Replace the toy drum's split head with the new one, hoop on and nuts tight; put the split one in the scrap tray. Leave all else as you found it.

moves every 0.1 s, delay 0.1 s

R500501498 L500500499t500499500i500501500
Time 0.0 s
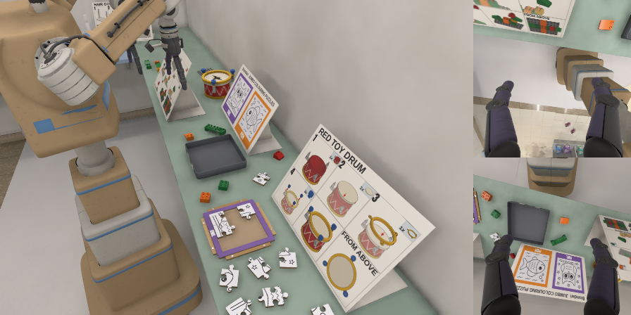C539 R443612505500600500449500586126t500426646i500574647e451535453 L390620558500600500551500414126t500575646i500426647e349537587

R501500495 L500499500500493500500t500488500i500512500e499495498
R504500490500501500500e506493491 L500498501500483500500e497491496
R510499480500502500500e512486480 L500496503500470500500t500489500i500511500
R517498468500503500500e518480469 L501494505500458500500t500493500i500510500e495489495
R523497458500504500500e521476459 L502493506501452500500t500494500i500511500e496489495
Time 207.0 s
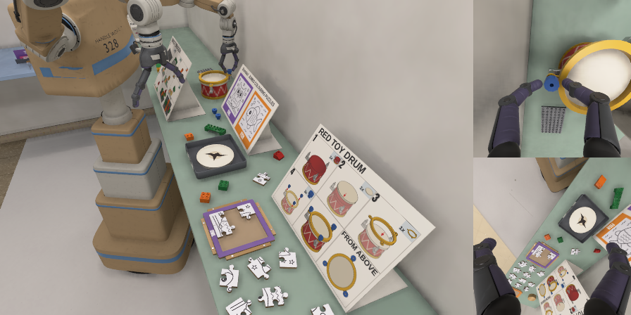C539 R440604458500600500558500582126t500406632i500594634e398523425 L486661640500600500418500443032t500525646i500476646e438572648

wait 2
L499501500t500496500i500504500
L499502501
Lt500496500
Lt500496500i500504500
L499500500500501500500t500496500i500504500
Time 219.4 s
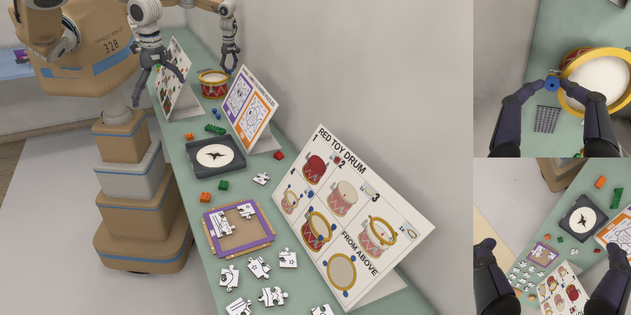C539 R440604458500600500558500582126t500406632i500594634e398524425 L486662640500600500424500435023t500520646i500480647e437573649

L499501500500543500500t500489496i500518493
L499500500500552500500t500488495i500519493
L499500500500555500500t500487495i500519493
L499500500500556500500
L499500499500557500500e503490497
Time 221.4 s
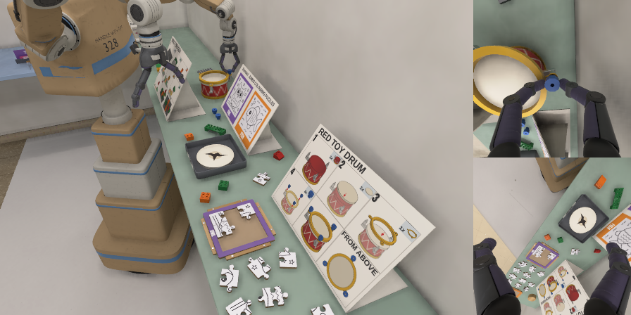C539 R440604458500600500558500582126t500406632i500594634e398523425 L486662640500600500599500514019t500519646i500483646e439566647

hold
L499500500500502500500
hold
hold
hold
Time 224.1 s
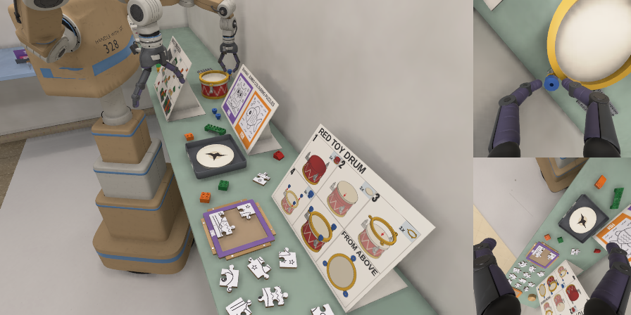C539 R440604458500600500558500582126t500406632i500594634e398524425 L486661640500600500401500510032t500524646i500476647e438572648

L499501500500466499500
hold
hold
hold
L500501499t500495500i500505500
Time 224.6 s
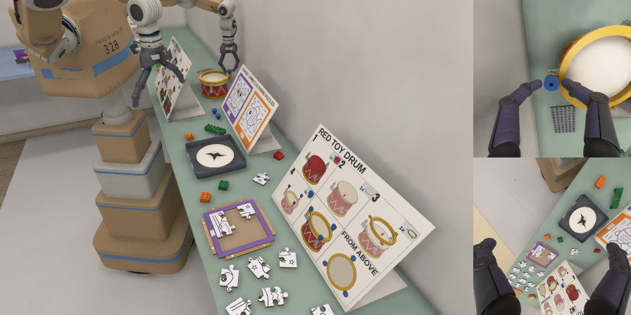C539 R440604458500600500558500582126t500406632i500594634e398524425 L486662640500600500408500460032t500524646i500476647e437573649

hold
L500501500500501500500t500495500i500505500
Lt500495500i500505500
L499500500500501500500t500497499i500504499
L499500500500504500500t500492497i500511496
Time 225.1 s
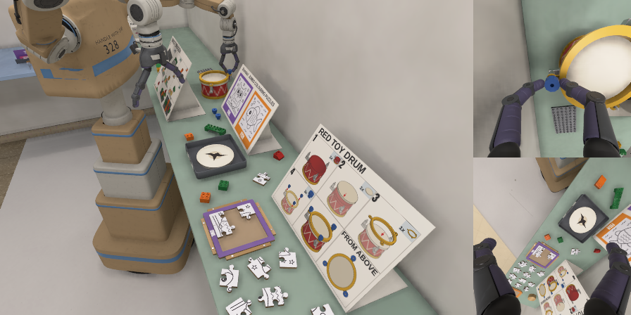C539 R440604458500600500558500582126t500406632i500594634e398524425 L486662640500600500408500461022t500519647i500481647e438573648

L499501500500522500500t500488495i500518493
L499500500500541500500t500487495i500519492
L499500500500551500500t500486495e502491498
L499500500500554500500
L499500500500553500500i500519493
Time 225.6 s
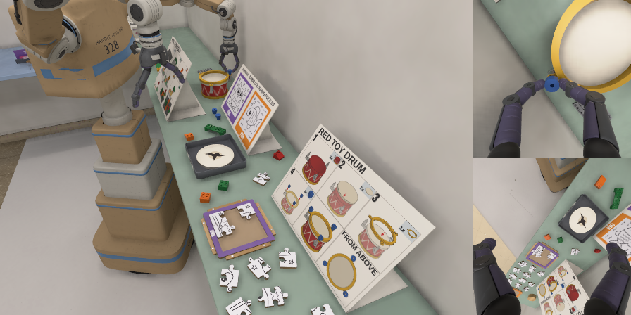C539 R440604458500600500558500582126t500406632i500594634e398524425 L486662640500600500402500520019t500518646i500482646e438571648

L499500499500552500500
L499500499500553500500e502490496
L499500500500554500500
L499500500500553500500
L499500500500554500500e501500499
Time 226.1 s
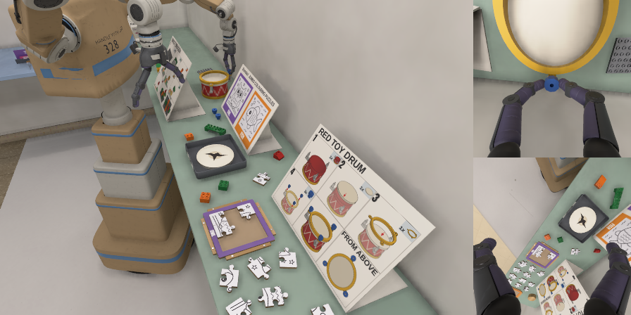C539 R440604458500600500558500582126t500406632i500594634e398524425 L487662640500600500469500595019t500518646i500482646e439566646

L499500500500554500500
L498500500500549500500e501502501
L499500499500532499500
L499501500500513500500
hold
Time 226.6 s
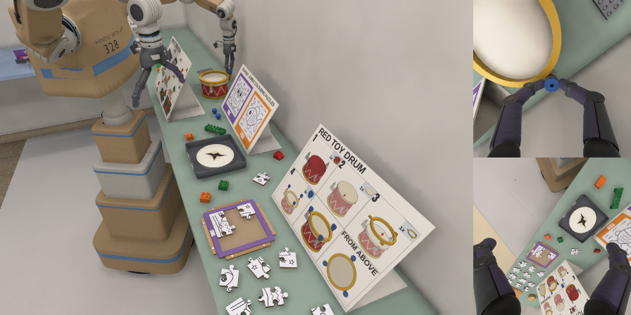C539 R440604458500600500558500582126t500406632i500594634e398524425 L487662640500600500534500594019t500518646i500482646e439567647

L498500500
hold
hold
L499500500500513499500t500485494i500523490
L499500500500526499500t500481491i500529486
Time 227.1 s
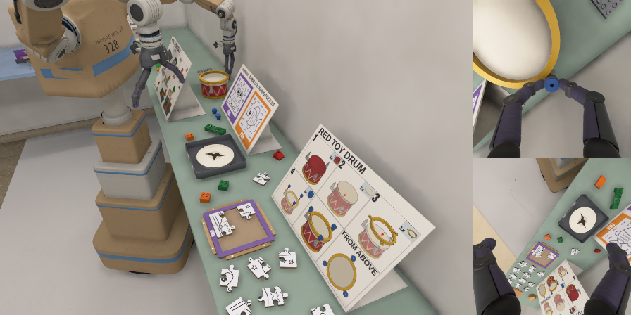C539 R440604458500600500558500582126t500406632i500594634e398524425 L487662640500600500537500593019t500518646i500482646e439567647

L499500500500532500500t500480491e501501499
L499500500500533500500i500530485
L499500500500533500500t500479491
L499500499500533500500e501500498
L499500499500532500500
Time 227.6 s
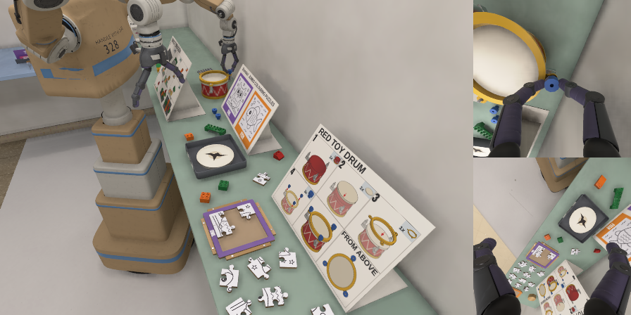C539 R440604458500600500558500582126t500406632i500594634e398524425 L487662640500600500582500557018t500517646i500482646e439567647

L498500500500532499500t500480491
L499500500500533499500e500501502
L499500500501531500500
L499500500501519500500
L499500500500507500500
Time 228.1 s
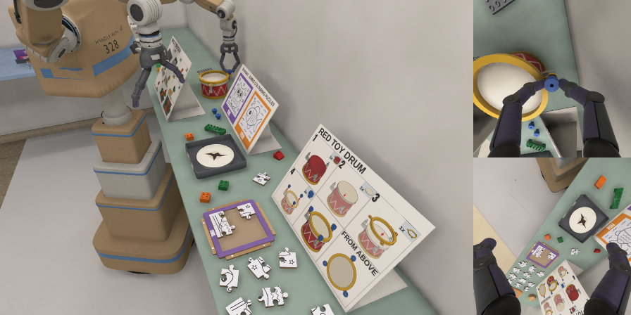C539 R440604458500600500558500582126t500406632i500594634e398524425 L487662640500600500600500504019t500517646i500482646e439567647

hold
hold
L499500499500509500500
L499500499500516500500
L498500500500513500500e500502501
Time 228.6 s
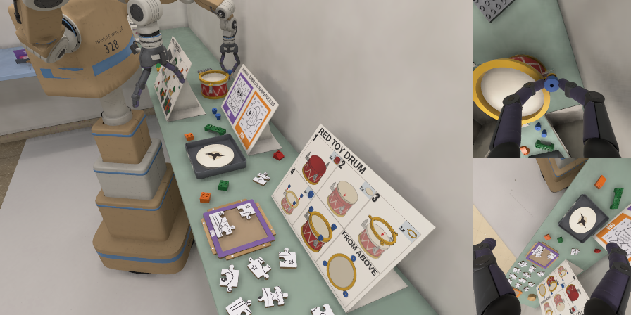C539 R440604458500600500558500582126t500406632i500594634e398524425 L487662640500600500600500495019t500517646i500482646e439567646

hold
hold
L499500500
hold
Lt500488495i500519492
Lt500498499i500503499
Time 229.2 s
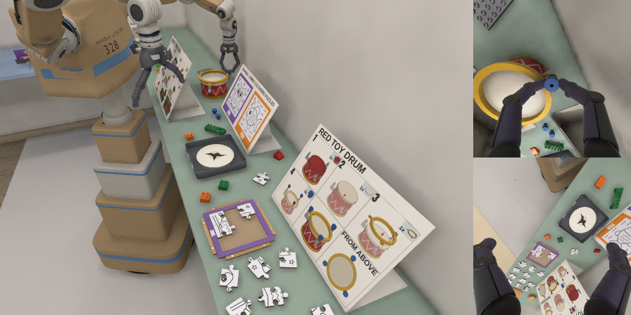C539 R440604458500600500558500582126t500406632i500594634e398524425 L486662640500600500599500487019t500517646i500482646e439567647

L499500500500500499500t500502500i500498500
L499500500500499499500t500504500i500496500
L499498500t500506500i500494500
L499493500t500506500i500494500
L498489498500499500500i500496500
L497488494500497500500i500499500
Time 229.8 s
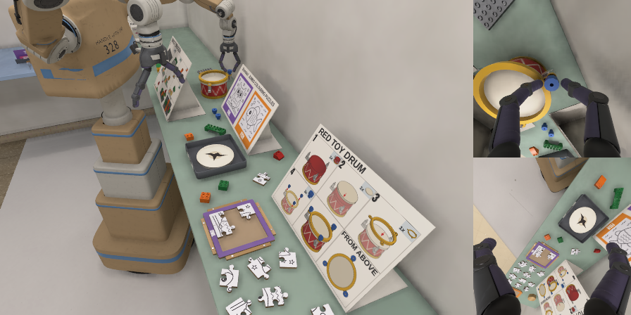C539 R440604458500600500558500582126t500406632i500594634e398524425 L486660640500600500599500488033t500525646i500475647e438566648

L496492486500494500500
L492499474500488500500
L488504462500481500500
L485507453500476501500
L484508447500474501500
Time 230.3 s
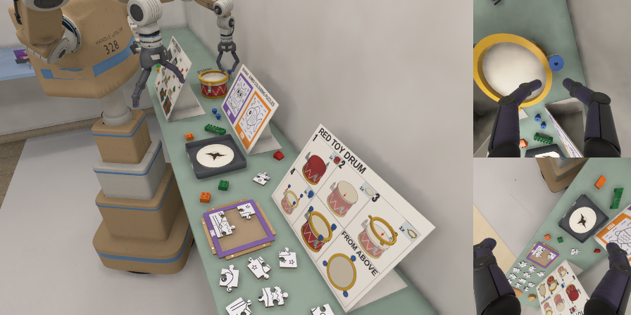C539 R440604458500600500558500582126t500406632i500594634e398524425 L483658627501600500599499510034t500526646i500475647e439566646

L483508444499472500500
L483508445499472500500
L483509444499471500500e513506472
L484510444500472500500e514503465
L483511444500472500500e512507463
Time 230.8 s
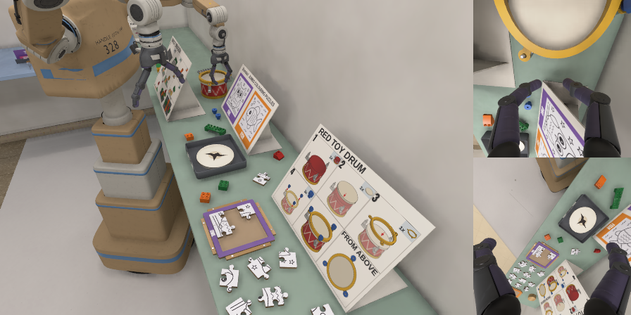C539 R440604458500600500558500582126t500406632i500594634e398524425 L475662598500600500582500557034t500526646i500475647e445570633

L484511450499474500500e509511466
L486513455499476500500
L489517467499482500500
L494519481499490500500
L498519494
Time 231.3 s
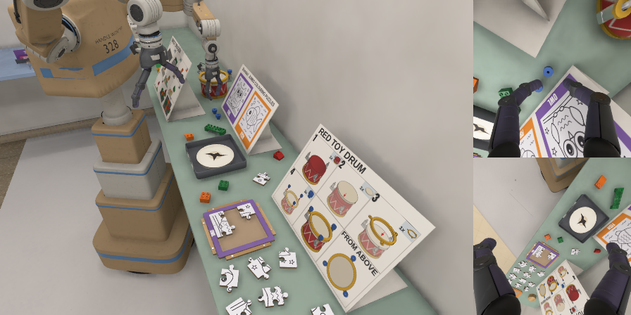C539 R440605458500600500558500582126t500406632i500594634e398524425 L468668577500600500555500583034t500526646i500475647e448576620

L499519499500499500500
L499514500
L499507500
hold
hold
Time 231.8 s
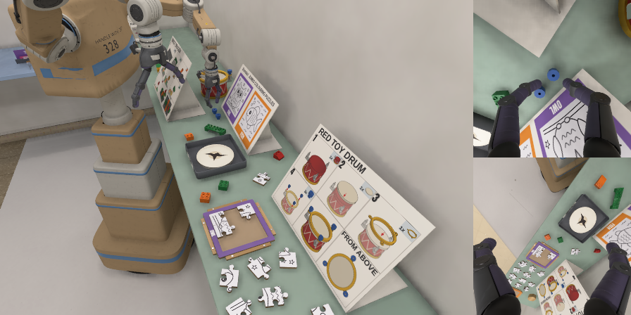C539 R440604458500600500558500582126t500406632i500594634e398524425 L468676575500600500552500585034t500526646i500475647e448581616

hold
hold
L499505501
L499511502
L499517502
L500520502
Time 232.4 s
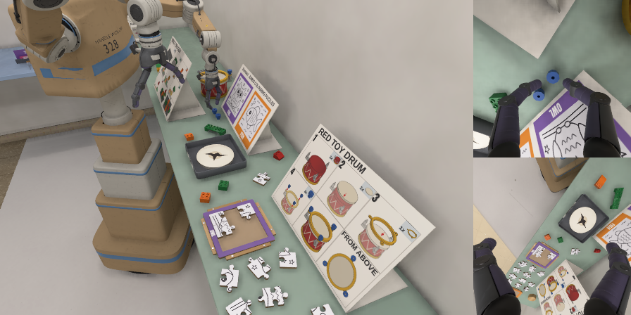C539 R440604458500600500558500582126t500406632i500594634e398524425 L468680575500600500552500585034t500526646i500475647e447583616

L500518502
L499513501
L499507500
hold
hold
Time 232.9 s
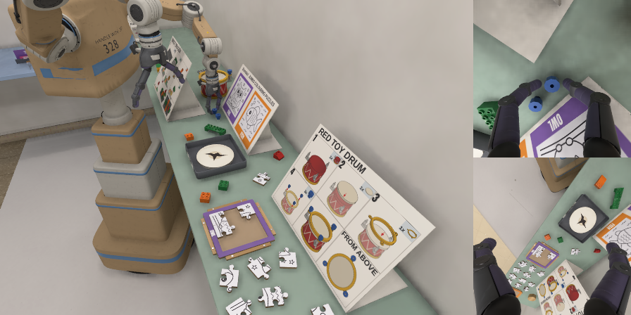C539 R440604458500600500558500582126t500406632i500594634e398524425 L468685575500600500552500585034t500526646i500475647e447587615

hold
Lt500495500i500505500
hold
L499501500500499500500t500495500i500505500
Lt500495500i500505500
L499501500500499500500t500495500i500505500
Lt500497499i500505498
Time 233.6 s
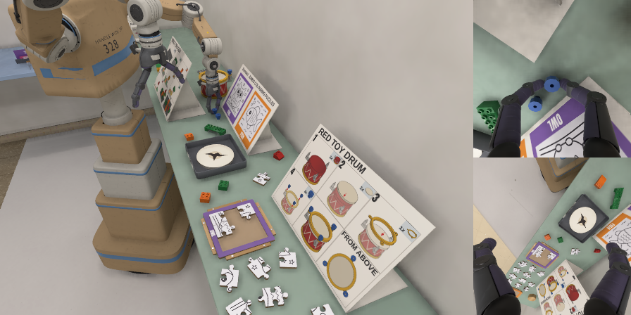C539 R440604458500600500558500582126t500406632i500594634e398524425 L468685575500600500551500586023t500519646i500480647e447587615

Lt500493497i500512495
L499500501500499500500t500489495i500519492
L499495501t500488495
L499488500t500487495i500518493
L499476500
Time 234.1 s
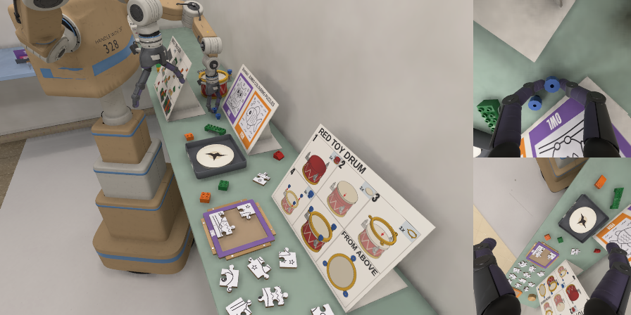C539 R440604458500600500558500582126t500406632i500594634e398524425 L468683575500600500550500586020t500518645i500482646e447586616

L499466501t500488496
L500455501e505468507
L499447500e504456506
Re500500501 L499443500e502447503
L499442501500499501500e498442501
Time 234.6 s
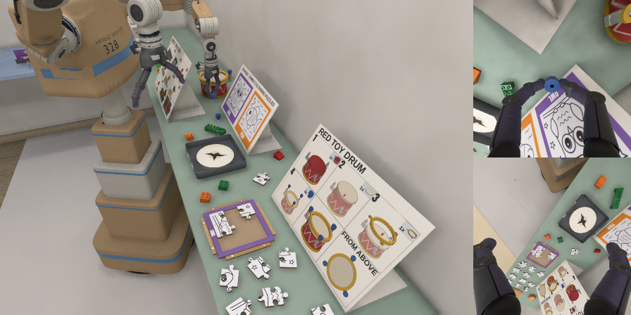C539 R440604458500600500558500582126t500406632i500594634e398524425 L468659575501600500550500586020t500518646i500482646e449567620

L498442504500493501500e493442503
L497443509500486501500e489447507
L495448516500472501500e486457514
L494455523500460501500e484464519
L493469527500451501500e484475523
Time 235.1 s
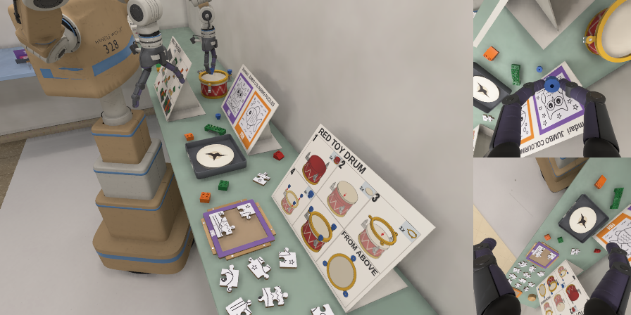C539 R440604458500600500558500582126t500406632i500594634e398524425 L467633580501600500524500597020t500518646i500482646e445546624

L493481529500448501500e485482522
L492491529500447501500e488492524
L492497528500448501500e490499524
L493502529500447501500e489499523
L493506529500447501500e489501522
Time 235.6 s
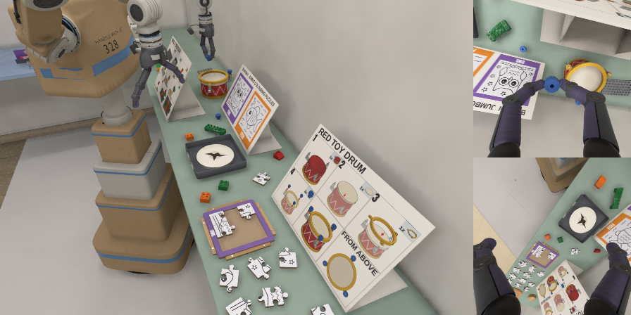C539 R440604458500600500558500582126t500406632i500594634e398524425 L464626596500600500429500570020t500518646i500482646e436539639

L492512528500449500500e491508523
L493520527501451500500
L494532521501461500500
L496541513500475500500
L497545506500488500500
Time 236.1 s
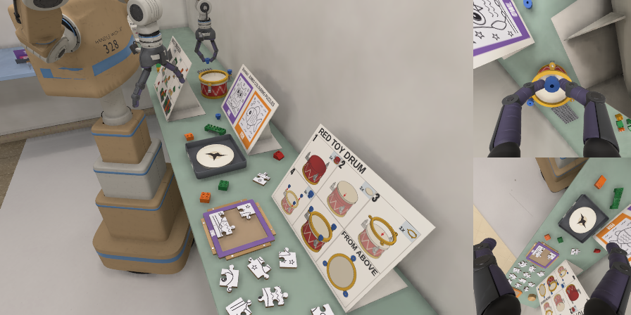C539 R440604458500600500558500582126t500406632i500594634e398524425 L461636607500600500400500506020t500518646i500482646e434545648

L498544503
L499533501
L499520500
L499510499
hold
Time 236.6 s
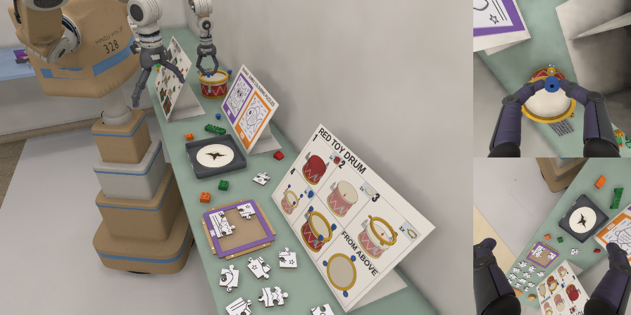C539 R440604458500600500558500582126t500406632i500594634e398524425 L461653609499600500400499499020t500518646i500482646e437556648

hold
hold
L499504500
L500509500e501509501
L500513500e502513500
L499514500e501513502
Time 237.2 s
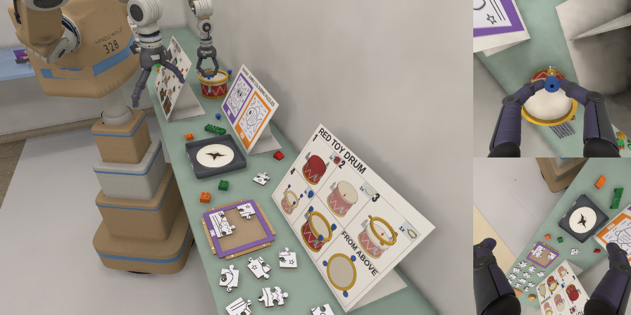C539 R440604458500600500558500582126t500406632i500594634e398524425 L461656608500600500400500500020t500518646i500482646e437558648

L499512499
L499510500500500499500
L499505500
hold
hold
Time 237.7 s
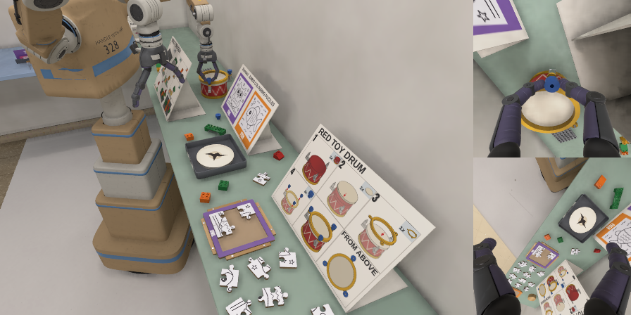C539 R440604458500600500558500582126t500406632i500594634e398524425 L461660608500600500400500500020t500518646i500482646e438563648

hold
L499501500
L499503500
L499504500
L499504500
L499504500500504500500
L499503500500525500500
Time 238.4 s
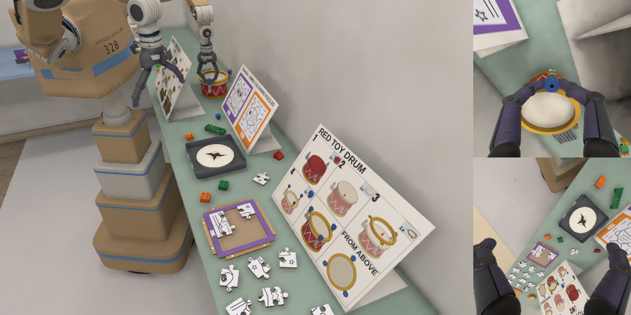C539 R440604458500600500558500582126t500406632i500594634e398524425 L461661608500600500400500500020t500518646i500482646e438564648

L499502500500547500500
L499501500500558500500
L499501500500561500500
L499501500500561500500
L499501500500562500500
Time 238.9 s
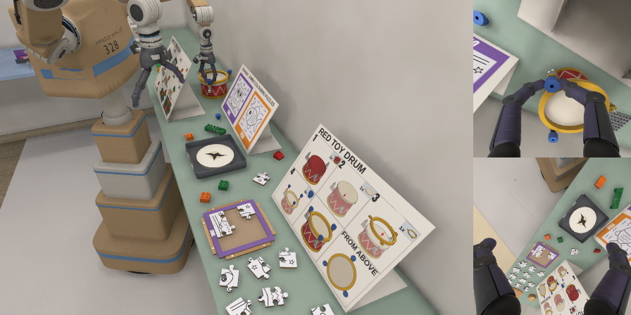C539 R440604458500600500558500582126t500406632i500594634e398524425 L461662609500600500436500577020t500518646i500482646e438562647

L499501500500562500500e500503500
L499501500500562500500
L499501500500561500500
L499501500500562500500e500501500
L499501500500562500500
